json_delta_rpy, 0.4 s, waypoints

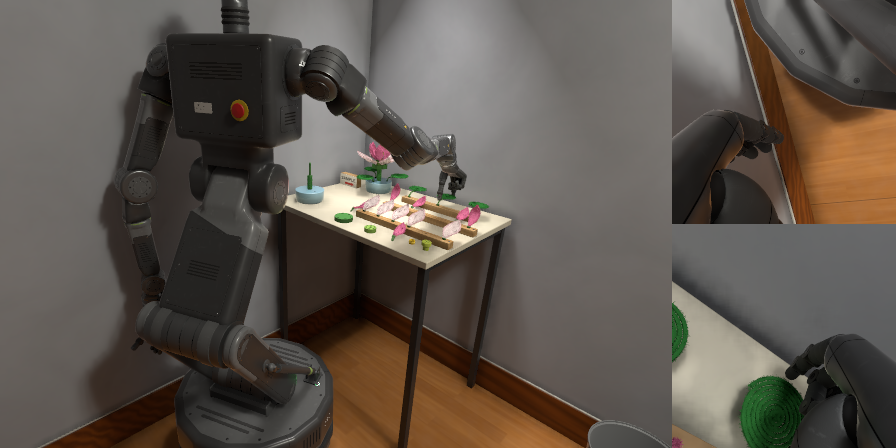R 596 -484 812, -6 3 -100, 90 -42 -6, 56, tips 15 -1 125, 15 95 125, 6 44 74, -10 40 66, -22 39 60. L -154 288 416, -67 10 -73, -74 -3 67, 96, tips 15 12 123, 21 -106 124, 4 -106 125, -13 -107 122, -28 -104 102. Base. Camera -920 -612 1256, 87 33 -36, 36 -93 3

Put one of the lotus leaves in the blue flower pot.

{"right": {"position": {"x": 0.3, "y": 0.4, "z": 0.6}, "rotation": {"roll": 0.0, "pitch": -0.1, "yaw": 0.0}, "grip": 0.51, "thumb": {"thumb_x": 0.0, "thumb_y": 4.0, "thumb_z": 0.0}, "index": {"index_x": 0.0, "index_y": -6.0, "index_z": 0.0}, "middle": {"middle_x": 0.0, "middle_y": 0.0, "middle_z": 0.1}, "ring": {"ring_x": 0.0, "ring_y": 0.1, "ring_z": -0.2}, "little": {"little_x": 0.2, "little_y": -0.1, "little_z": 0.0}}, "left": {"position": {"x": -0.1, "y": 0.1, "z": -0.1}}}
